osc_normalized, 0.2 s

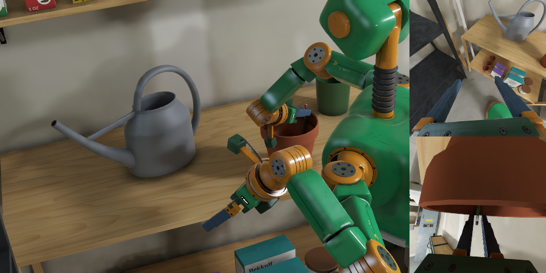R 375 -388 161, -14 -89 -43, 99 -17 2, 17. L 267 271 327, 66 -15 -73, -15 -99 7, 80. Camera -239 1122 1110, 45 -72 -53, -87 -48 -9

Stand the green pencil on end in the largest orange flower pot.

[0.004, 0.040, 0.030, 0.000, 0.000, 0.000, 0.46, 0.000, 0.000, 0.000, 0.000, 0.000, 0.000, -1.00]
